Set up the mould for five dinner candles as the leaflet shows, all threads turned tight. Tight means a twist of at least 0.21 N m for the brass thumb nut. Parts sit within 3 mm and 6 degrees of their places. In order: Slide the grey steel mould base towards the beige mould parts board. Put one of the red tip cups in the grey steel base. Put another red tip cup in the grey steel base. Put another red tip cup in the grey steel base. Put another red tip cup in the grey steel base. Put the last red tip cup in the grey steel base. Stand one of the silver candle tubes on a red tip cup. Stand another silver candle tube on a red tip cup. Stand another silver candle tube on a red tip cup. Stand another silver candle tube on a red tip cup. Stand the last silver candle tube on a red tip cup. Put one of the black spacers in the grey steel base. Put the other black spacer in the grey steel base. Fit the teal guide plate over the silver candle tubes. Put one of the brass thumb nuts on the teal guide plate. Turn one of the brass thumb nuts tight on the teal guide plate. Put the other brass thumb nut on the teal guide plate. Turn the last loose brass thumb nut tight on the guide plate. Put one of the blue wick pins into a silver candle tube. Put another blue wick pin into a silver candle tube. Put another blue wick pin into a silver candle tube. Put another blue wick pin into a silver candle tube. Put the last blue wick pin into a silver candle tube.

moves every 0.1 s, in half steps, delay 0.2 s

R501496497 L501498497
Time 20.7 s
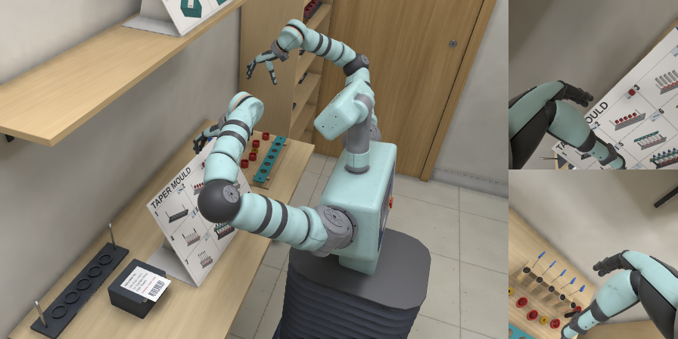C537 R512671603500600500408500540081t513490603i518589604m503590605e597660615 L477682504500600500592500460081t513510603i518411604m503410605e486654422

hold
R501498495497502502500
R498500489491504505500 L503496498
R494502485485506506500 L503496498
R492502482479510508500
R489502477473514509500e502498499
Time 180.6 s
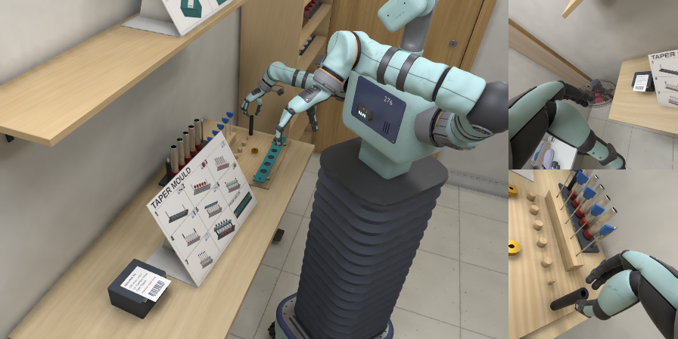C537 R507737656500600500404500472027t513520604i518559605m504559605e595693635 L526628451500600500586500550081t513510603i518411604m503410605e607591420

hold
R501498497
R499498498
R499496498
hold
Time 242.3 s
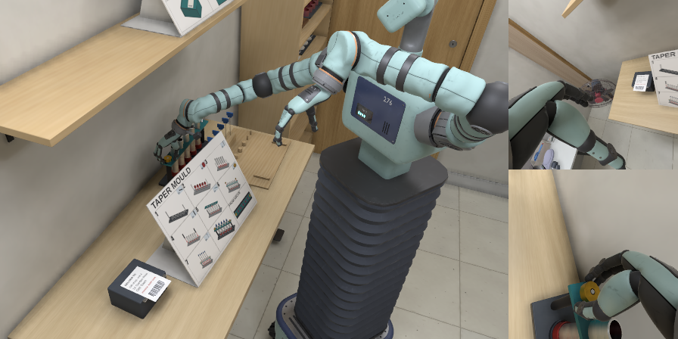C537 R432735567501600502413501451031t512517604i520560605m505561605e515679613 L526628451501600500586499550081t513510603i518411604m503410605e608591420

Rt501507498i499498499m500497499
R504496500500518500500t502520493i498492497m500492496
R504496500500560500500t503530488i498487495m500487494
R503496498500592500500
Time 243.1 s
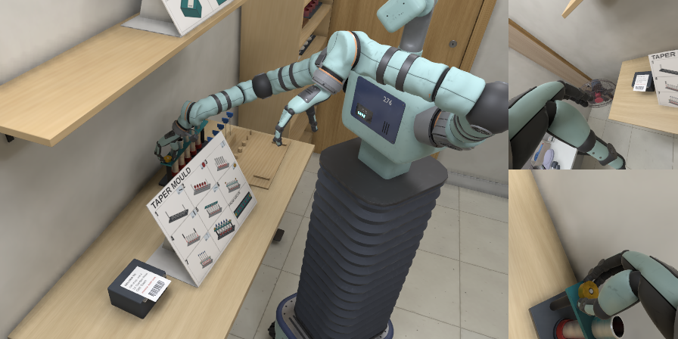C537 R431734567501600500400501508020t512523604i520555605m505557605e515684606 L526628451501600500586500550081t513510603i518411604m503410605e608591420

R500494500503612501500t503520493i498490497m500490496
R504494500502598499500t502513496i499494498m500494497
R504496500502556499500t501504499i500499499m500499499
R504496500502504499500t500499500i500501500m500501500
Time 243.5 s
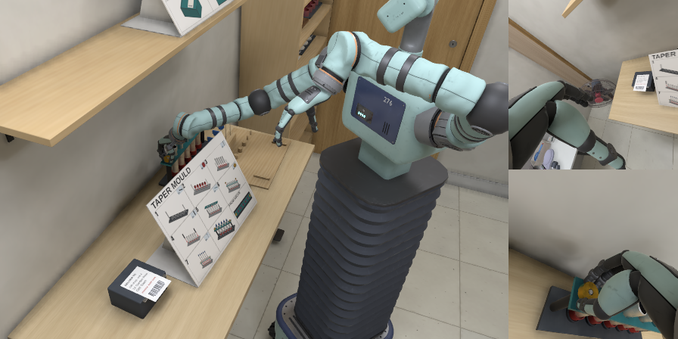C537 R431734567500600499440500580021t512522604i520555605m504556605e510686583 L526628450501600500586500550081t513510603i518411604m503410605e608591420

R504494500502446499500i500502500m500501500
R505494501500404500500t500499500i500502500m500501500e524508604
R505496501500388500500t500498500i500502500m500502500
R505498501500388500500t500497500i500502500m500503500
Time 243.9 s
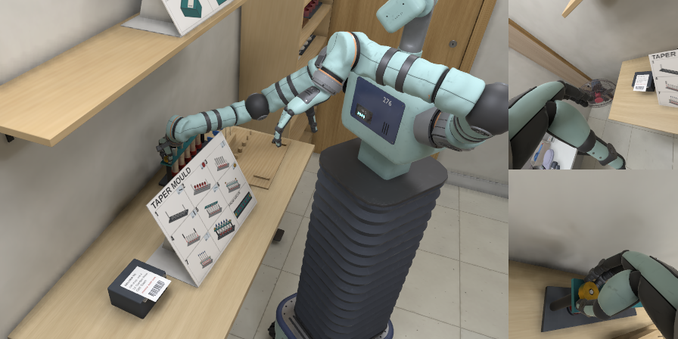C537 R431734567500600500430500571025t512521604i520557605m504559605e513687593 L526628450501600500586499550081t513510603i518411604m503410605e608591420

R504500500499388498500t500498500m500502500
R502498499499388498500
R502496499497390499500m500499500
R501494502497402502500t500503500i500498500m501497500
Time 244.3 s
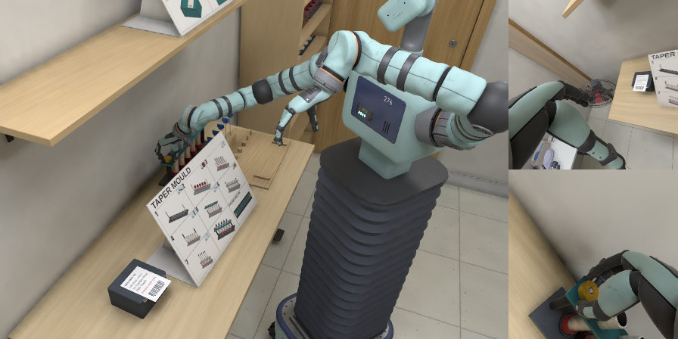C537 R432735567501600501400501493030t512518604i520559605m504561605e515681611 L526628451500600500586500550081t513510603i518411604m503410605e608591420

R499492503497442502500t500505500i500496500m501496500
Rm501496500
Rt501503500i499500500m500499500
R503496498500500500500t502519494i499493498m500493497
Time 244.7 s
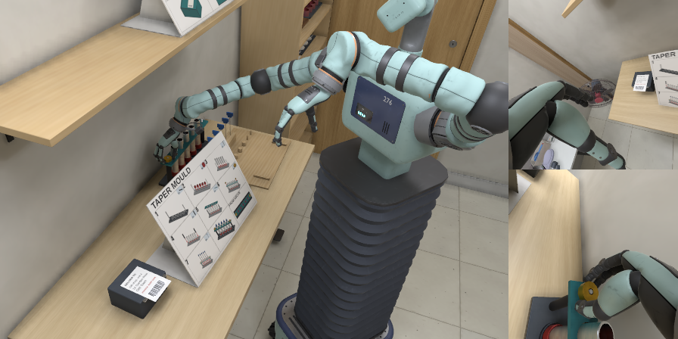C537 R431734567500600500420500441025t513520604i520557605m505558605e514678613 L525628451501600500586499550081t513510603i518411604m503410605e608591420

Rt504532486i498486495m499486493
Rt504536482i498483494m499483492
R502494499500510500500t504535483i498482494m499482493
R501496497500550500500e511518498
R501496497500590500500t503530487i497485495m500485494
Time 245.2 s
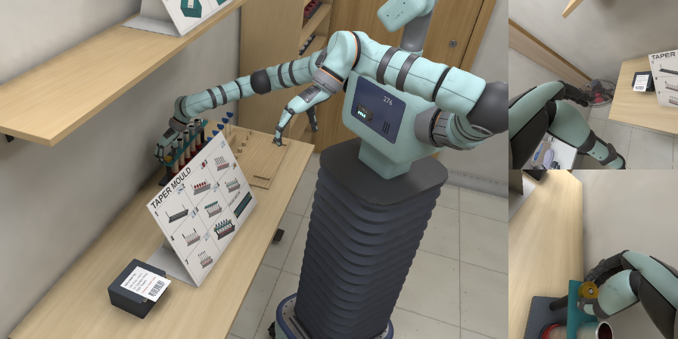C537 R431734567500600500419500441020t513524604i520556604m504557604e514678613 L526628451501600500586500550081t513510603i518411604m503410605e608591420

R501496497501606502500t503526489i497489496m501488495
R501496497501612502500t503520494i497492498m501491497
R500496500499614503500t503514496i498495498m501494498
R500496500501614502500t502510498i498496499m500495499
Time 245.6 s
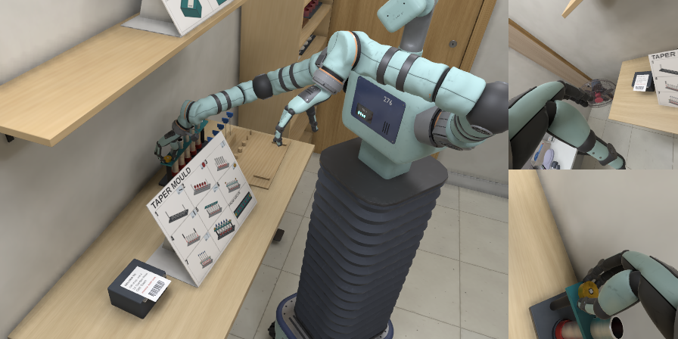C537 R431734567501600500400501503020t512523604i521555605m505557605e515685606 L526628451501600500586500550081t513510603i518411604m503410605e608591420

R500496500503614501500t502509498i499497499m500496499
R502496499503604501500t502507498i499498499m500497499
R503496498503564501500t501503500i500499500m500499500
R504496500503516501500t501500500i501500500m500501500
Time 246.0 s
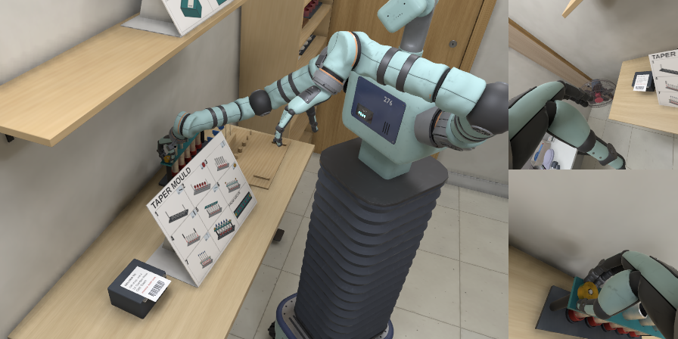C537 R431734567500600499437501578022t511521604i520555605m505557605e511687583 L526628450501600500586500550081t513510603i518411604m503410605e608591420

R503496501501458502500t500499500i500501500
R504496502500410500500t500498500i500501500m500501500
R505496501500392500500t500498500i500503500m500502500
R505496501500388500500t500497500i500503500m500503500e517478608
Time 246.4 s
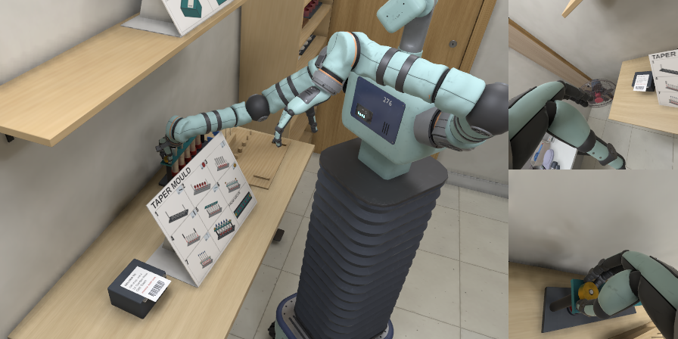C537 R431734567500600500425500567025t512520605i520557605m505559605e513689590 L526628450501600500586499550081t513510603i518411604m503410605e608591420

R504498500500386500500i500502500
R502498499499388498500m500500499
R502496499497390499500t501499500m500499500
R501494502498398501500t501503500i499499500m500498500
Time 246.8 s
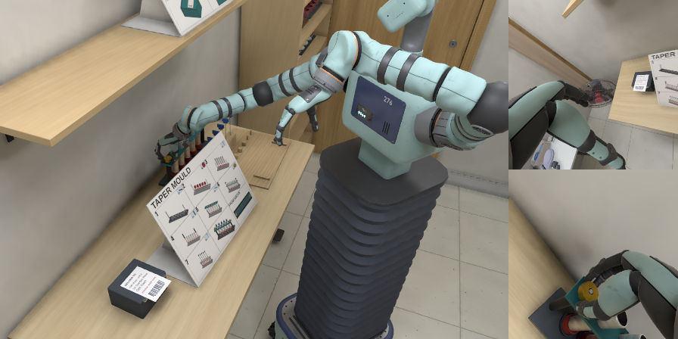C537 R431735566500600501401501486030t512517605i521560605m505561605e516683610 L526628451500600500586500550081t513510603i518411604m503410605e608591420

R499492503497434502500t501506500i499496500m500496500
R501492502498476501500m500495500
Rt500501500i500501500m501500500
R502496499498506501500t501514496i500496499m500495498
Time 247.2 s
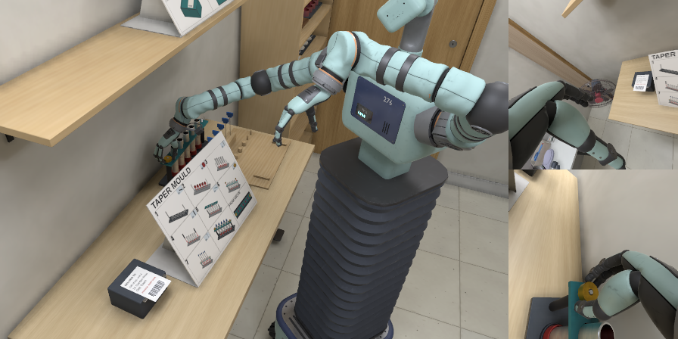C537 R431734567500600500419500441026t513520605i520557605m505558605e514678613 L525628450501600500586499550081t513510603i518411604m503410605e608591420

R502496499499542498500t503528489i499489496m500488494
R503496498499582498500t505538481i498482494m499483492
R502496496500604500500t505535482
R501494497501612502500t505535483i497483494m499482493
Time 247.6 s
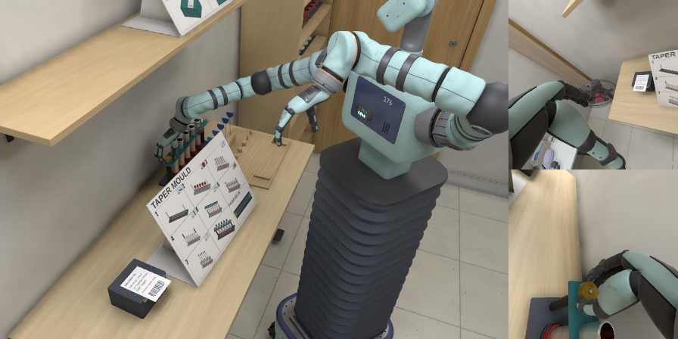C537 R431735567501600500408501460021t513523604i520556604m506557604e515679613 L526628451501600500586500550081t513510603i518411604m503410605e608591420

R499494498501614502500t504532484m499483493
R499494498501612502500t504530487i497485495m499485494
R500494500503614501500t503526490i498488497m500488496
R500494500503610501500t503519494i499492498m501491497
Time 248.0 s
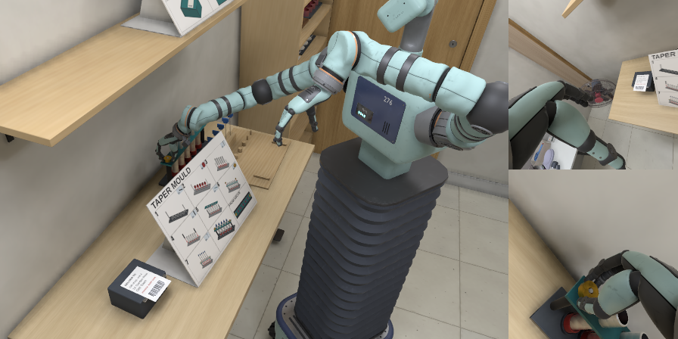C537 R431735567501600499409501541020t512523604i520555604m504556604e513687598 L526628450501600500586500551081t513510603i518411604m503410605e608591420

R502494499503574501500t501509498i500496499m501496499
R504496500t501500500i500501500m499500500
R503496501501470502500t501499500m499500500
R503494501501418502500t501499500i500502500m499501500
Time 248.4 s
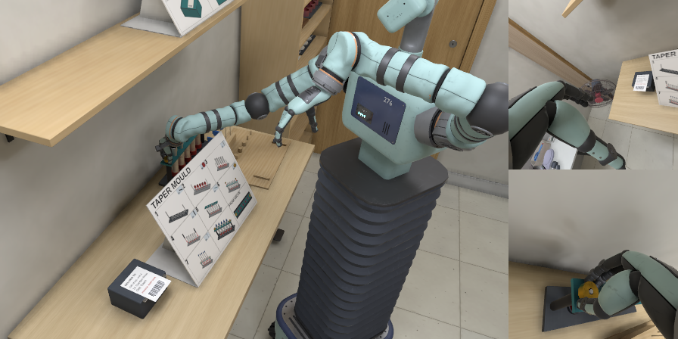C537 R431734567500600500452500588022t511522604i520556605m505558605e509685581 L525628450501600500586499550081t513510603i518411604m503410605e608591420

R505494501500392500500t500499499i500502499m500502499
R505498501500388500500t500498499i500503499m500503499
R503498501500388500500i500502500e513466594
R503498501499388498500t500498500m500501500
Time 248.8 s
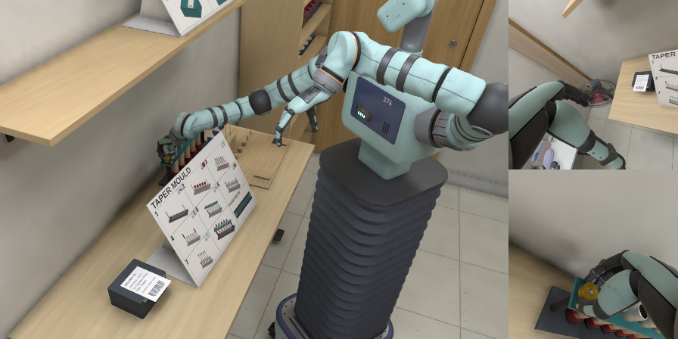C537 R431734567500600500410500543026t513520604i520558604m504559605e515687602 L526628450500600500586500550081t513510603i518411604m503410605e608591420

R503496501497390499500t500497501m501499501
R501494502498394501500t500499501i500501501m502501501
R501492502498426501500t500504501i500497501m501496501
R500492500497468502500m501496500
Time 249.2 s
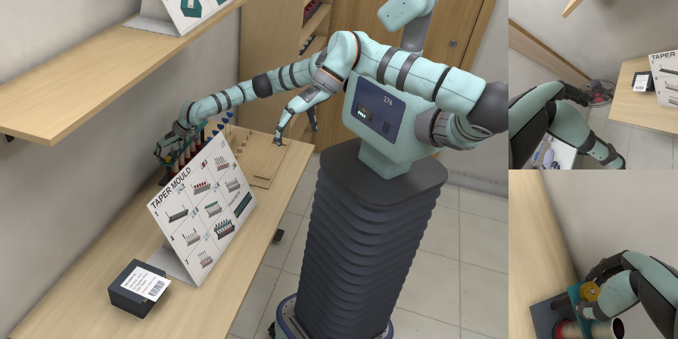C537 R432735567501600501408501461030t512517604i520560605m504561605e515678613 L526628451501600500586499550081t513510603i518411604m503410605e608591420

Rt500505500i500495500m500495500
Rt501511497i500495498m500496498
Rt502523492i499490497m499491496
Rt503527490i498489496m499489495
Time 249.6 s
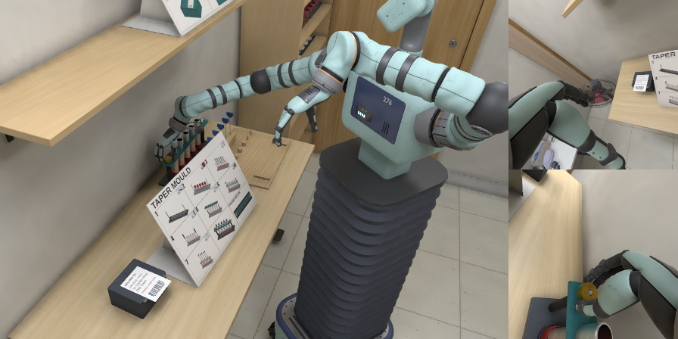C537 R431734567499600500420499440025t513520605i520556606m505557605e514678613 L526628450501600500586499550081t513510603i518411604m503410605e608591420

R502496499500502500500t503529488i498488496m499487494
R501496497501532497500i498487495e507512496
R501498497501576497500t502527489i498488496e512528488
R501498497500604500500t502525490m501488495
R500496500501612502500t502524491i498489497m501489496
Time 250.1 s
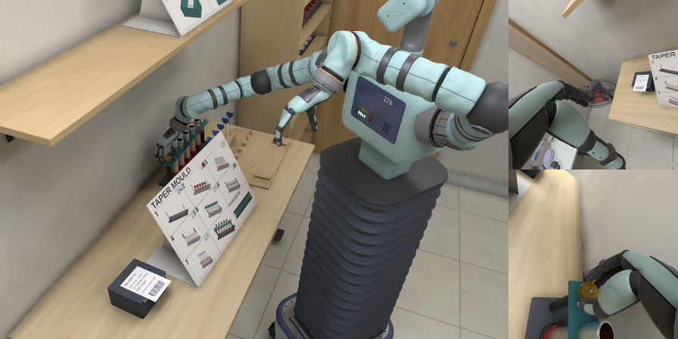C537 R431735567501600500411501455020t513523604i520555604m504557604e515680612 L526628451501600500586500550081t513510603i518411604m503410605e608591420

R500496500501614502500t502522492i499490497m501490497
R500496500501614502500t502521493i499491498m500491497
R500496500501614502500t502519494i499492498
R500496500503612501500t502517494i499493498m500492497
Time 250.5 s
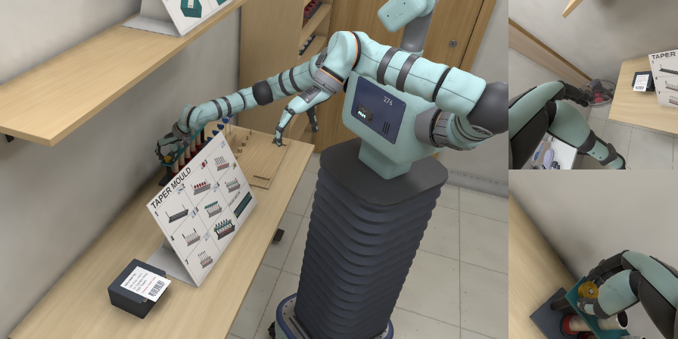C537 R431735567501600499407501537021t512523604i520555605m505557604e514688598 L526628450501600500586500551081t513510603i518411604m503410605e608591420

R503498501503582501500t501509498i499497499m500496499
R504496500503538501500t501500500i500501500m500501500
R503496501500480500500t501499500i500501500
R504496502500426500500t501499500i500502500m500501500e521516583
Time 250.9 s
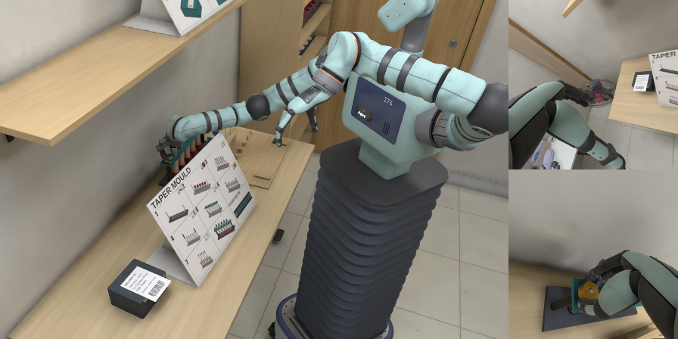C537 R431735567500600499452501588022t511522604i520556605m505558605e510686579 L525628450501600500586499550081t513510603i518411604m503410605e608591420

R504496502501398502500t500498500i500502500m500501500
R505498501500388500500t500498500i500503500m500503500
R504498500499386498500t499498500i500501500m500502500
R502496499497386499500t500498500m500501500
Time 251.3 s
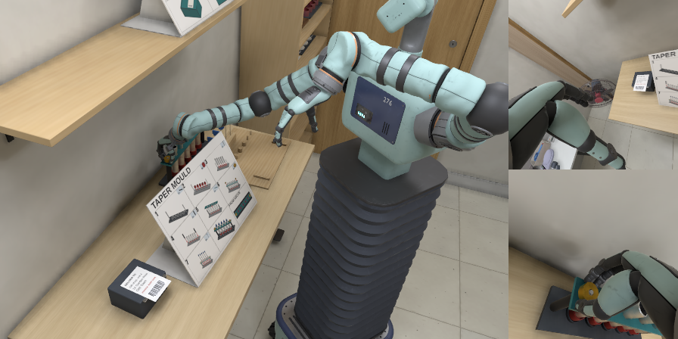C537 R431735567500600500412500548027t512520604i520558605m505560605e515688600 L526628450500600500586500550081t513510603i518411604m503410605e608591420

R502496499498390501500t500498500i500501500m500499500
R501496502498392501500i500501500
R501494502498418501500t501505500i500497500m500496500
R500494500497462502500
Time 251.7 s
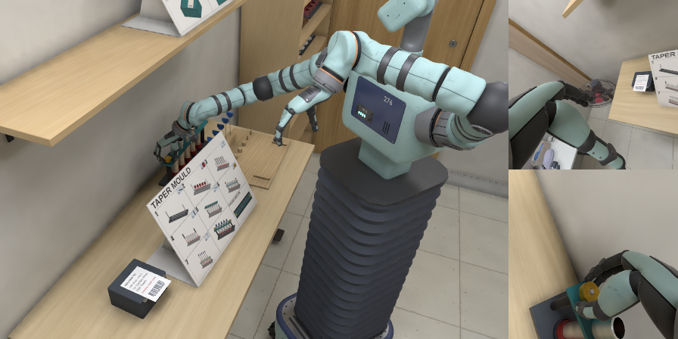C537 R431735567501600501406501465030t512518604i520559605m505560605e515680612 L526628451501600500586500550081t513510603i518411604m503410605e608591420

R500494500498490501500m500496500
R503496501t500507499i499499500
R504496500500526500500t502522493i498492498m500492497
R503496498499568498500t503535485i498485495m500485493
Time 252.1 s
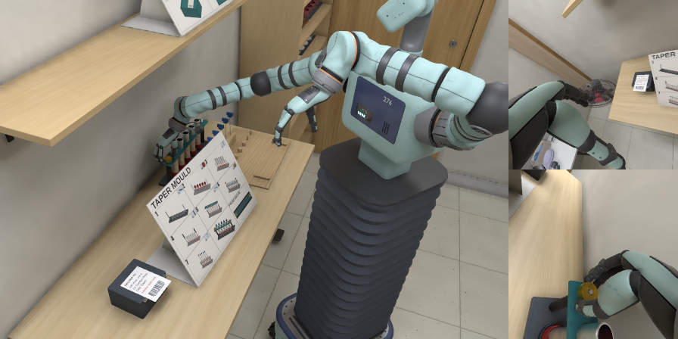C537 R431735567500600500420500440025t513520605i520556605m505557605e514679612 L526628451501600500586500550081t513510603i518411604m503410605e608591420

R502498499500598500500t504534484i498484494m499483492
R501496497500608500500i498483494m499482492
R501496497501612502500t504530487i497485495m499484494
R500496500501614502500t503522492i498489497m501488496
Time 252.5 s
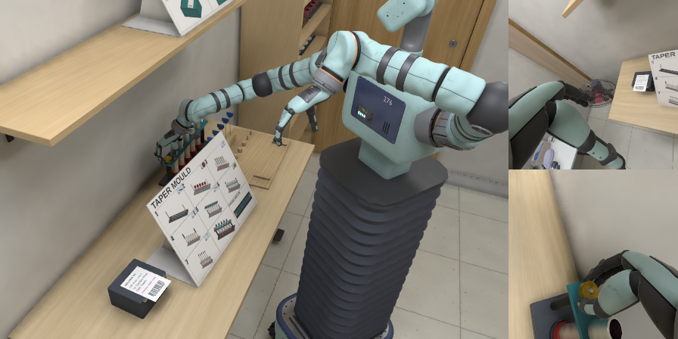C537 R431735567501600499400501502020t512524604i520555605m504556604e515683609 L526628451501600500586500550081t513510603i518411604m503410605e608591420

R500496500501612502500t503516495i498493498m501492497
R500496500502612499500t502513496i499494499m501494498
R502496499502592499500t501508498i499497499m500497499
R503496498503546501500t500502500i500501500m499500500
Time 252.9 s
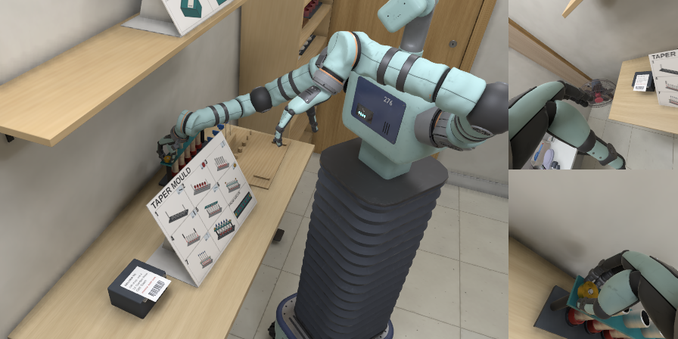C537 R431735567500600498428501570021t512522604i520555605m505556605e511687587 L526628450501600500586500550081t513510603i518411604m503410605e608591420

R504496500503490501500t501500500i500501500m499500500
R503496501500436500500t501499500i500502500m500501500e516512572
R503496501499400498500t501499500i500502500m500501500
R505498501500388500500t500498500i500503500m500502500
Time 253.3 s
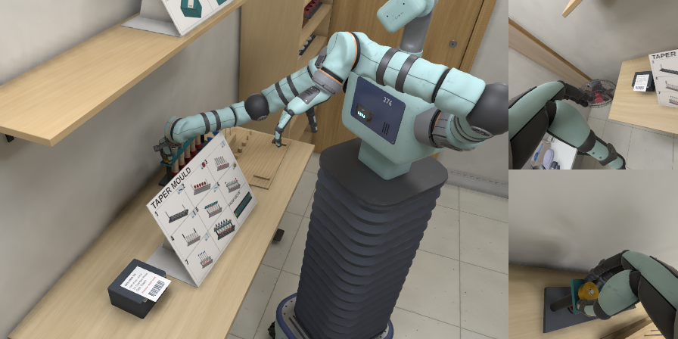C537 R431735567500600500442500581024t512521605i520557605m504558605e512687588 L525628450501600500586499550081t513510603i518411604m503410605e608591420

R505498501500388500500t500497500m500503500
R504498500499388498500i500501500m500502500
R503496498499388498500
R502496499497390499500
